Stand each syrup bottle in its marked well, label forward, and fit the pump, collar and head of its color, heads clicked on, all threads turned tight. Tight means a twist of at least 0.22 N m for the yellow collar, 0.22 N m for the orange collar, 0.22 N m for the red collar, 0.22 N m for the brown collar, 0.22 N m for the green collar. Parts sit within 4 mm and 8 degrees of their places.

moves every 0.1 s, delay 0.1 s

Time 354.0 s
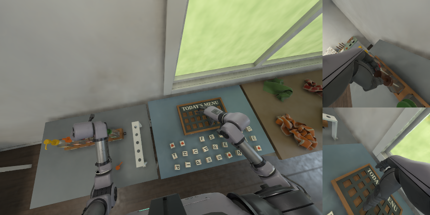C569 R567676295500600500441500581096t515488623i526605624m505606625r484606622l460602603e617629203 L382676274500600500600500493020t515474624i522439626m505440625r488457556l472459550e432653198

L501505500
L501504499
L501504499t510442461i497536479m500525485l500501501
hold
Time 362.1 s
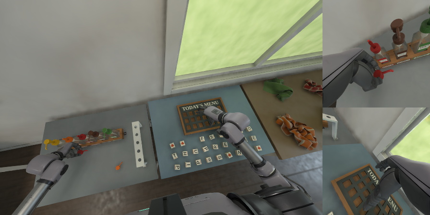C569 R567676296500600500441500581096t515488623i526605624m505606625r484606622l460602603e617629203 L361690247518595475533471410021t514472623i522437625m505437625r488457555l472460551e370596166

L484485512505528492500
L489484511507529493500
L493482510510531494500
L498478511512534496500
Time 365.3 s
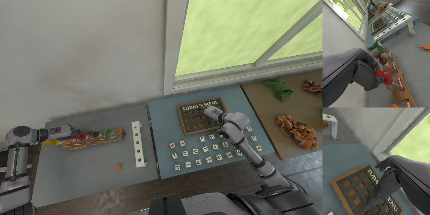C569 R567676296500600500441500581096t515488623i526605624m505606625r484606622l460602603e617629203 L362677269500600501408500462020t520472623i522436625m505439624r488457555l472460551e376618193

L500511498499508500500
L501515498499505500500
L501517497
L501516498
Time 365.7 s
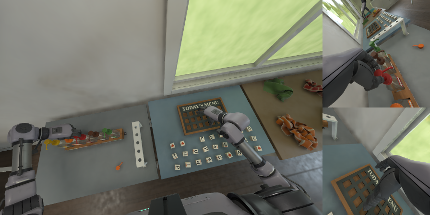C569 R567676296500600500441500581096t515488623i526605624m505606625r484606622l460602603e617629203 L361679269500600501405500469020t520472623i522436625m505439624r488457555l472460551e378621197

L501513497
L502506497
L502498497
L501496497
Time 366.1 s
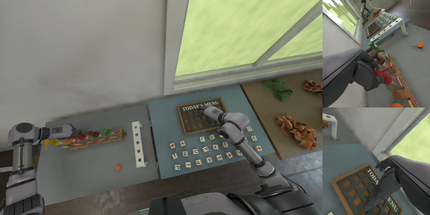C569 R567676296500600500441500581096t515488623i526605624m505606625r484606622l460602603e617629203 L362678269500600500405500469020t520472623i522436625m505439624r488457555l472460551e378620196

hold
hold
hold
L500499500
hold
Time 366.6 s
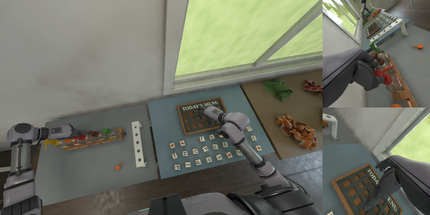C569 R567676295500600500441500581096t515488623i526605624m505606625r484606622l460602603e617629203 L362678269500600500405500469020t520472623i522436625m505439624r488457555l472460551e378620196

L500500500500502500500
L500501500500505500500t504445463i497532484m500527483
L499501500500507500500
L500500500500507500500
L500500500
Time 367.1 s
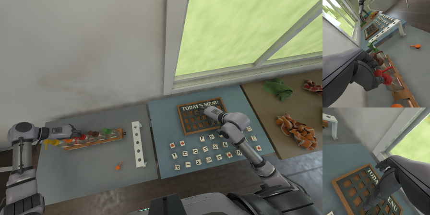C569 R567676295500600500441500581096t515488623i526605624m505606625r484606622l460602603e617629203 L362678269500600500403501476020t519472623i522436625m505439624r488457555l472460551e379621199

hold
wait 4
L499500499
hold
hold
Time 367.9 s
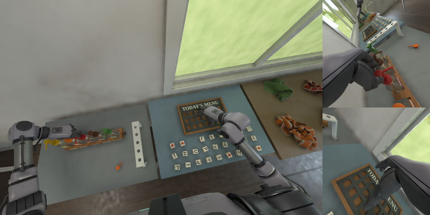C569 R567676296500600500441500581096t515488623i526605624m505606625r484606622l460602603e617629203 L361678269500600500403500478020t519472623i522436625m505439624r488457555l472460551e379621199

hold
Lt507445463m500528483
Lt503467487i499517494m500515493
Lt499500500i500501500m500501500
Lt499500500i500499500m500499500
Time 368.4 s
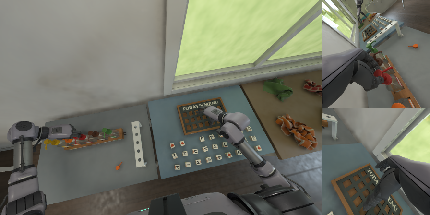C569 R567676295500600500441500581096t515488623i526605624m505606625r484606622l460602603e617629203 L361678268500600500402500478021t520473624i522436626m505439624r488457555l472460551e379621199

L500500500t499500500
L500499500t499499499m500499499
L500498500t500500499i500499500m500499500
L500495500t499503499i500495500m500496500r500500501
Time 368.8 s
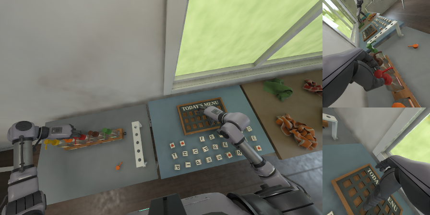C569 R567676295500600500441500581096t515488623i526605624m505606625r484606622l460602603e617629203 L361678268500600500403500478026t519476624i522434626m505436625r488457555l472460551e379621199

L500490500t498506500i501491499m500491500r500502505l500501504
L504482501t497507501i501490500m500486500r500503506
L513472503t498506501i501492500r500502507l500501504
L529474506i500497500m500495500r500501505l500501504
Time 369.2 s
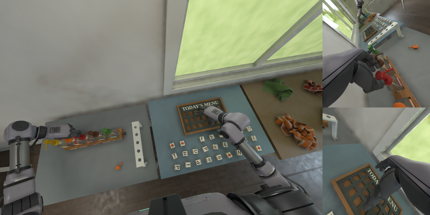C569 R567676295500600500441500581096t515488623i526605624m505606625r484606622l460602603e617629203 L363672269500600500402500478043t516482624i523425625m505425625r489460561l473461554e376618196

L547490510500500500500t499501500i500499500r500500504l500501504
L551503511
L537506508l500501502
L518503504
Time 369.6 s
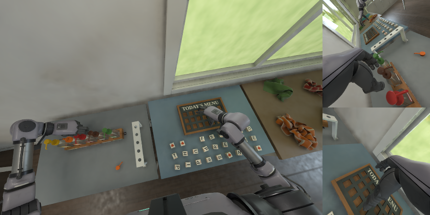C569 R568676295500600500441500581096t515488623i526605624m505606625r484606622l460602603e617629203 L380668272500600500402500478047t515484624i523422625m505422625r489460565l473462559e379622194

L506501502
hold
L500500500
hold
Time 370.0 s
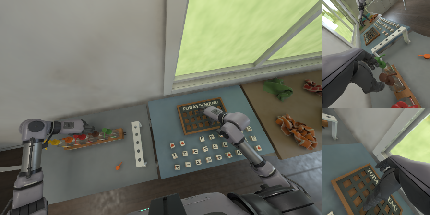C569 R567676295500600500441500581096t515488623i526605624m505606625r484606622l460602603e617629203 L383669273500600500402500478047t515484624i523422625m505422625r489460566l473463559e380623194

L500502500t500497500i500504500m500503500
L500507500t500495500i500505500m500504500
L501513500i499505500m500504501
L501518500t500496500i499505500m500504501
L500518500t500497500i499505500m500505500
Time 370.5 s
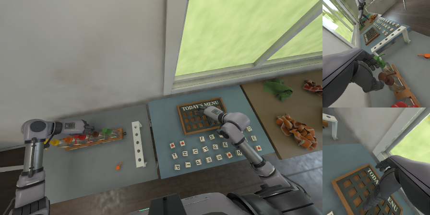C569 R567676295500600500441500581096t515488623i526605624m505606625r484606622l460602603e617629203 L383673273500600500402500478038t515479624i523428626m505426625r489460566l473463559e383626194

L500514501t500497500i499506500m500506500
L500509500t500497500i499506500m500506500
Lt500496500i499506500m500505500
Lt500496500i500504500m500506500
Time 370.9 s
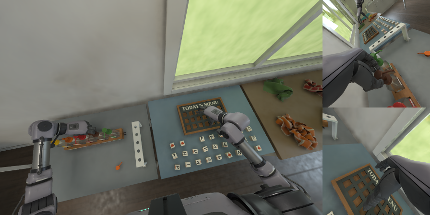C569 R567676295500600500441500581096t515488623i526605624m505606625r484606622l460602603e617629203 L383678273500600500402500478028t515476624i522434626m505433626r489460566l473463559e385628195

Lt500501500i500500499m500506500
Lt500499500i500503499m500501500
Lt501487497i499508498m500504497r500500499l500500499
Lt502476494i499512497m500508496r500500497l500500497
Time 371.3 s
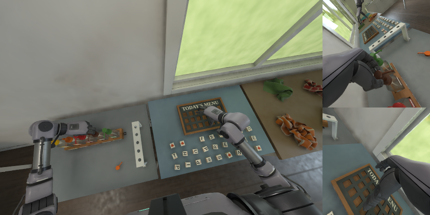C569 R567676295500600500441500581096t515488623i526605624m505606625r484606622l460602603e617629203 L383678273500600500402500478026t515477625i522436625m505436626r489460566l473463559e385628195

Lt502476493i499512497m500509496
Lt502477493i499514496m500510496r500500497l500500497
Lt503477493m500511496r500500497l500500498
Lt503476492i499515495l500500498
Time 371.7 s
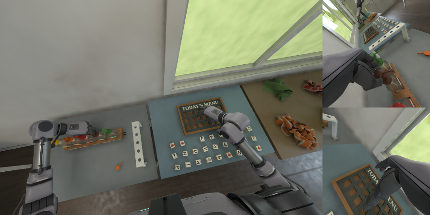C569 R567676295500600500441500581096t515488623i526605624m505606625r484606622l460602603e617629203 L383678273500600500402500478023t515474624i522437626m505436625r489460562l473463556e385628195

L499500501500499500500t503475492m500511495r500500497l500500498
L499500501500497500500l500499498
L500500500500495500500t503474492i499516495m500512495r500499497l500499498
L500500499500494500500t503473491l500499498
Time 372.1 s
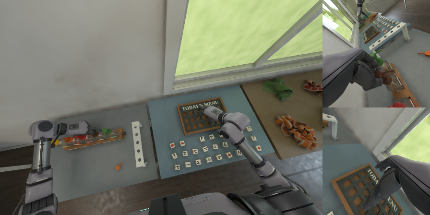C569 R567676296500600500441500581096t515488623i526605624m505606625r484606622l460602603e617629203 L383678273500600500403500475022t515474624i522437626m505437625r489460559l473462553e384628194

L500500500500494500500
L500500500500495500500t504472490i499516494r500499499l500499499
L500500500500495500500
L500500500500495500500t505469488i499518493m500514493r500499499l500499499
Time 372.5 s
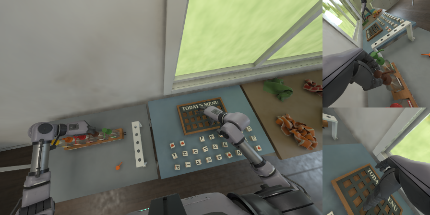C569 R567676295500600500441500581096t515488623i526605624m505606625r484606622l460602603e617629203 L383678273500600500405500468022t514474624i522437626m505437625r488458557l473461552e383627192

L500500500500494500500r500499499l500499499
L500500501500494500500
L500500500500494500500m500514494
L500500500500495500500
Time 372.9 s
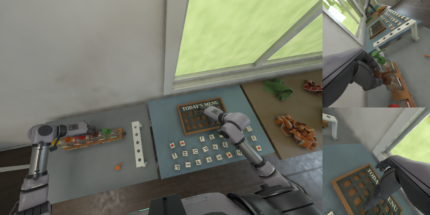C569 R567676295500600500441500581096t515488623i526605624m505606625r484606622l460602603e617629203 L383678273500600500408500460022t514474624i522437626m505437625r488457556l472460551e382625189

L500500500500496500500
hold
hold
Lt504476492i499514495m500511495
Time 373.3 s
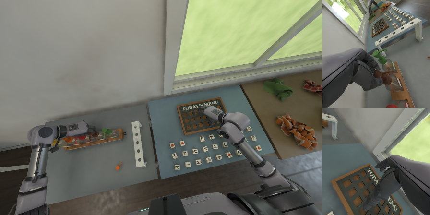C569 R567676295500600500441500581096t515488623i526605624m505606625r484606622l460602603e617629203 L383678273500600500410500456022t514474624i522437626m505437625r488457556l472460551e382625188

L499500500500499500500t501492499i500505499m500504499
Lt500501500i500499500m500499500
L500499500500500501500
L500499500i500499500m500499500
L500497500t500500499
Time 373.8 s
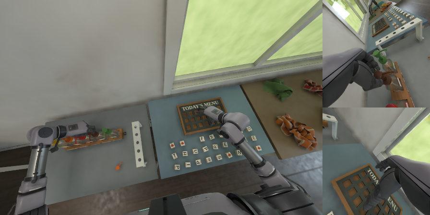C569 R567676295500600500441500581096t515488623i526605624m505606625r484606622l460602603e617629203 L383677273500600500410499456026t514476624i522435626m505435626r488457556l472460551e382625188

L500493500t500502500i500497500m500497500
L500487500500499500500t501505500i501492499m500493499r500501503l500501502
L502474499500493500500t501508500i501489499m500491500r500501505l500501504
L507464498500486500500t501509500i501489499m500490500r500501505l500501505
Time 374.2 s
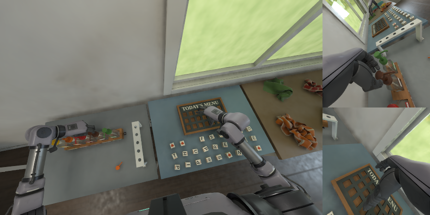C569 R567676296500600500441500581096t515488623i526605624m505606625r484606622l460602603e617629203 L383674273499600500411499455034t514479624i523430626m505430625r488458557l472461552e378620186

L521468494500478500500i501493500m500492500r500501506l500501505
L538482491500474500500t500503500r500501505l500501504
L550499488501472499500r500501504l500501503
L552510488501472498500
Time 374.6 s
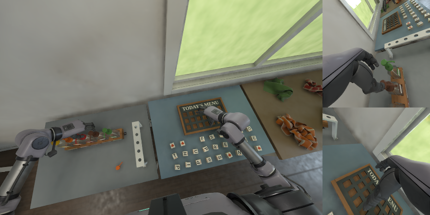C569 R567676295500600500441500581096t515488623i526605624m505606625r484606622l460602603e617629203 L393663270498600499429498429051t515486624i523421625m505421625r489459564l473462558e370603174

L547516487501474498500t500499500l500500501
L539517488501476500500r500500501l500500501
L534518486501476501500
L532521480500475500500
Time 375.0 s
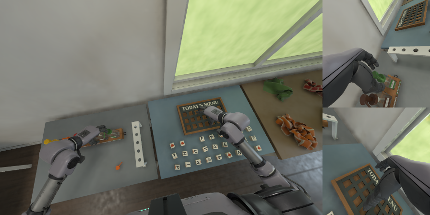C569 R567676295500600500441500581096t515488623i526605624m505606625r484606622l460602603e616629203 L411669265500600500459500409050t515486624i523421625m505420625r489460566l473462559e397631162

L530524472500474500500
L522528461499470500500
L513531451499467501500
L499531445499466501500
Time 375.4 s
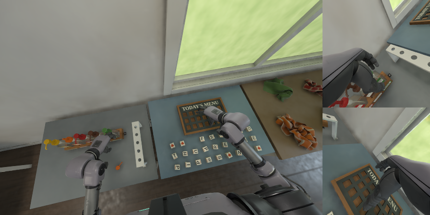C569 R568676296500600500441500581096t515488623i526605624m505606625r484606622l460602603e617629203 L422679252501600500499500400050t515485624i523421625m505420625r489460566l473462560e441641147

L489530443499466501500
L484534445499465501500
L484540450500465501500
L487548459500465501500
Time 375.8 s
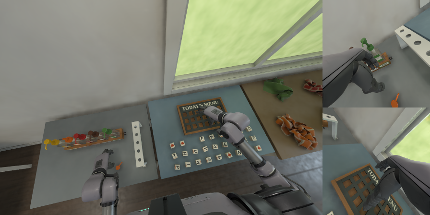C569 R567676295500600500441500581096t515488623i526605624m505606625r484606622l460602603e617629203 L418692230501600500546500411050t515485624i523421625m505420625r489460566l473462560e454629131

L489555467500465501500
L492560478499465501500
L495562486499466500500
L497550493500473500500
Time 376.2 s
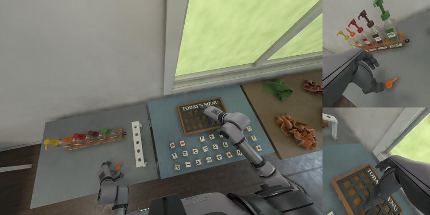C569 R567676295500600500441500581096t515488623i526605624m505606625r484606622l460602603e617629203 L414714218500600500583500444050t515485624i523421625m505420625r489460566l473462560e459632136

L498534497500482501500
L499515499500491501500
L500505500
hold
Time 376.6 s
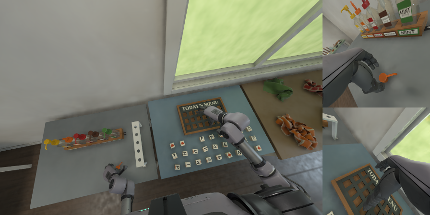C569 R567676296500600500441500581096t515488623i526605624m505606625r484606622l460602603e617629203 L413726217500600500593500464050t515485624i523421625m505420625r489460566l473462560e460637142

hold
L499505500i500501500
L499510500t500496500i500504500m500504500
L500514500t500495500i500505500m500505500
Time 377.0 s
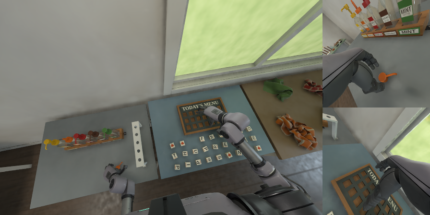C569 R567676295500600500441500581096t515488623i526605624m505606625r484606622l460602603e617629203 L413727217500600500594500465050t515485624i523421625m505420625r489460566l473462560e459637142

L500514500i500505500m500505500
L500513500t500496500i500505500m500505500
L500510500t500496500i500505500m500505500
Li500505500m500505500
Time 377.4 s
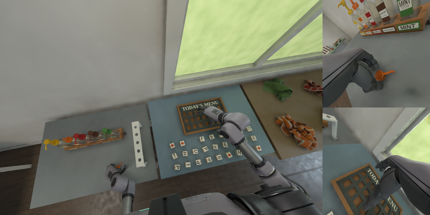C569 R567676295500600500441500581096t515488623i526605624m505606625r484606622l460602603e617629203 L413733217500600500593500464038t515480624i523428625m505427625r489460566l473462560e458639144

L500501500t500497500i500505500m500505500
Lt500496500i500505500m500505500
Lt500496500i500505500m500505500
Lt500496500i500505500m500505500
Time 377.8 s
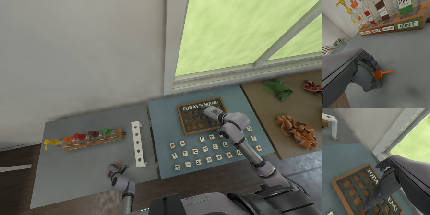C569 R567676295500600500441500581096t515488623i526605624m505606625r484606622l460602603e617629203 L413734217500600500593500464027t515476624i522434625m505434625r489460566l473462560e458639145

Lt500501500i500501500m500505500
Lt501489497i500506498m500505498
Lt504464486i499517493m500515492r500500497l500500498
L500495500t507446470i498528488m500524486
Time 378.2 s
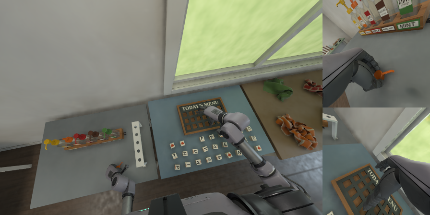C569 R567676295500600500441500581096t515488623i526605624m505606625r484606622l460602603e617629203 L413734217500600500593500464024t515475624i522436625m505437625r489460566l473462560e458639145

L498489501499501499500t509443463i497531485m500527484r500500497l500500497
L488479504492506499500i497532484m500528483r500500497
L475472508485511497500m500529483r500500497l500500498
L460474512478518494500t511445463r500500497l500500498
